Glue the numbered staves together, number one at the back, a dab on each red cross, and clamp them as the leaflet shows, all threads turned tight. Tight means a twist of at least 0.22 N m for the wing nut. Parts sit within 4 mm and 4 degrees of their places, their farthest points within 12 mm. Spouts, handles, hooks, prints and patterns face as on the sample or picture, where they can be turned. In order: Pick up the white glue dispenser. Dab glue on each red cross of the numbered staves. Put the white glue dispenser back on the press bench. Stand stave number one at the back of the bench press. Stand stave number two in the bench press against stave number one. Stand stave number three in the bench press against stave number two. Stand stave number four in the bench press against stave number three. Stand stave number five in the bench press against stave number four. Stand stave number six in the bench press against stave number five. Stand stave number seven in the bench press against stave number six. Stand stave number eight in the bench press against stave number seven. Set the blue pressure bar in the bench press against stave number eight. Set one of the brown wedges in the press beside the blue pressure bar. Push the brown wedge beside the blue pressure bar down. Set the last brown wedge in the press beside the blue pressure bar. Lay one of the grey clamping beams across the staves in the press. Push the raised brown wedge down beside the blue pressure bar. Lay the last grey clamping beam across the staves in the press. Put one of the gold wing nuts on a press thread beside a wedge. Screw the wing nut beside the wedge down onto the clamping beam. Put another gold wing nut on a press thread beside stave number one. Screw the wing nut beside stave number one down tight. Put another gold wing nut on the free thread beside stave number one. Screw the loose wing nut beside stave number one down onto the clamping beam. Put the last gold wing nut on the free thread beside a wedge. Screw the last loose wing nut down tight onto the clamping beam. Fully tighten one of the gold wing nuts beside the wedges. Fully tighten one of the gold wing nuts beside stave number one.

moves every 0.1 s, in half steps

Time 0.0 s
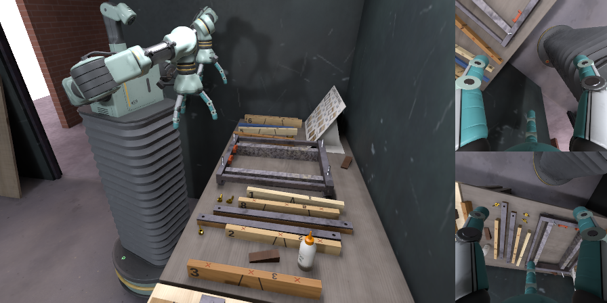C529 R467578459500600500549500587142t500418647i571541647m429541647e417533411 L474570554500600500451500413142t500582647i571459647m429459647e471503624

R497498500 L497498500
B501497503
B505490510
R495498496 B511480519
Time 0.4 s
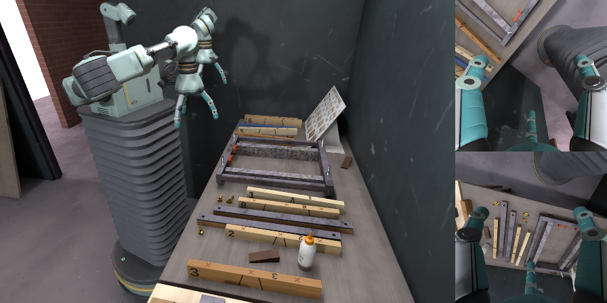C529 R468577459500600500547500588142t500418647i571541647m429541647e418533409 L474570555499600500453499412142t500582647i571459647m429459647e470504623

L495496489 B516471529
B521462537
B525454544
B529449550
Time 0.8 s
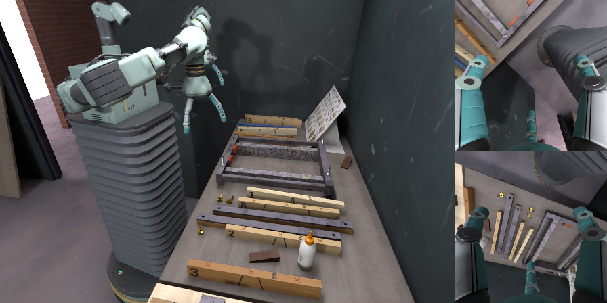C529 R476578448500600500537500593142t500418647i571541647m429541647e431533395 L471570544499600500463500407142t500582647i571459647m429459647e461503613

B531445555
B533443557
B533442558
B533443557
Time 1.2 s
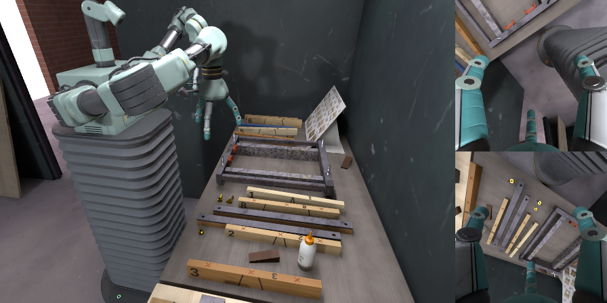C529 R490578437500600500520500598142t500418647i571541647m429541647e455533379 L468570531499600500479500402142t500582647i571459647m429459647e446504599

B531445555
B529449551
B525455545
B521462537
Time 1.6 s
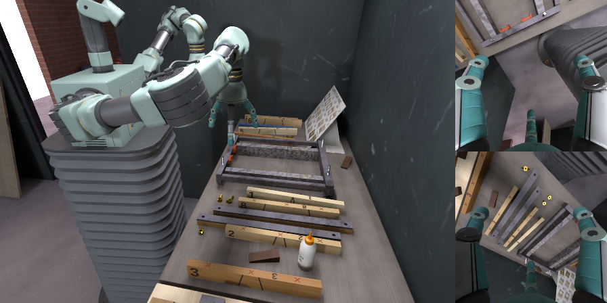C529 R504578429500600500506500600142t500418647i571541647m429541647e478532366 L469570518499600500494500400142t500582647i571459647m429459647e436503583

B516471529
B510480520
B505490510
hold
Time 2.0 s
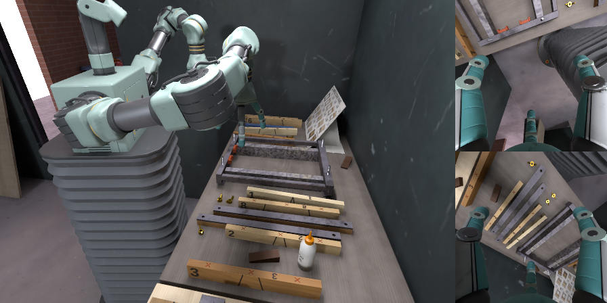C529 R509578427500600500501500600142t500418647i571541647m429541647e488532362 L469570515499600500499500400142t500582647i571459647m429459647e432504576

hold
hold
hold
hold
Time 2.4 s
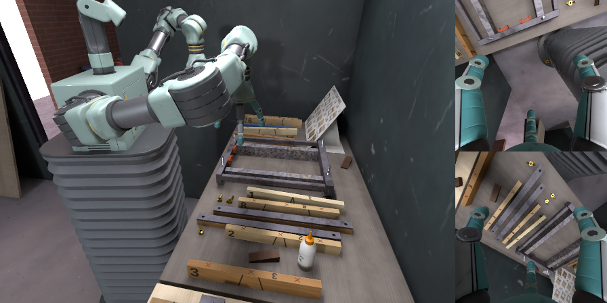C529 R508578429500600500501500600142t500418647i571541647m429541647e488532362 L468570516499600500499500400142t500582647i571459647m429459647e432503576

hold
hold
hold
hold
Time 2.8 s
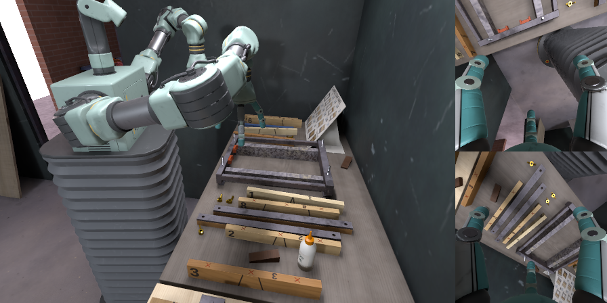C529 R508578428500600500501500600142t500418647i571541647m429541647e488533362 L469570516499600500499500400142t500582647i571459647m429459647e433503576

hold
hold
hold
L498498499500498500500
L499498502497496500500
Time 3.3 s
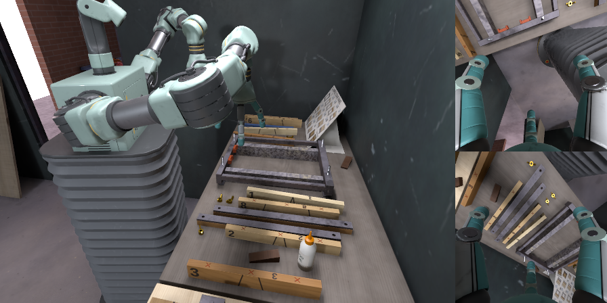C529 R508578428500600500501500600142t500418647i571541647m429541647e488532362 L469570516499600500499500400142t500582647i571459647m429459647e432504576

L501498506493490500500e489510512
L505498511488484499500
L507498515484478498500e474522523
L509500519480474497500e468530531
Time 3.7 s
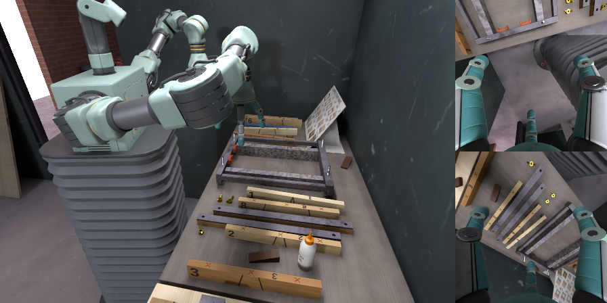C529 R508578428500600500501500600142t500418647i571541647m429541647e488533362 L470570518500600493509493401142t500582647i571459647m429459647e429507579

L512500521477472498500e462536535
L514504522471468499500e463548537
L515508523467466501500e462558539
L518510523463464500500e461570541
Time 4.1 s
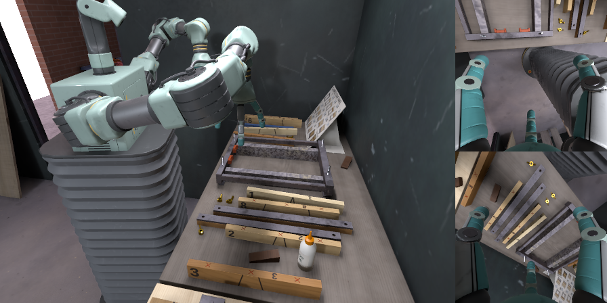C529 R508578428500600500501500600142t500418647i571541647m429541647e488532362 L473571522504597475528475407142t500582647i571459647m429459647e421516586

L522514521459462502500e465578538
L525518516458462504500e471588536
L529522511454464506500e480594530
L532528504452468507500e491602526
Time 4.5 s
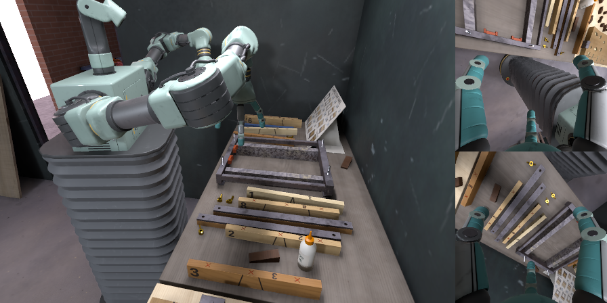C529 R508578428500600500501500600142t500418647i571541647m429541647e488533362 L478575525511586451550452428142t500582647i571459647m429459647e414533594

L536530494450470511500e499606522
L539534484452474512500e511608515
L543536472452478515500e524608508
L544538460454482516500e537604500
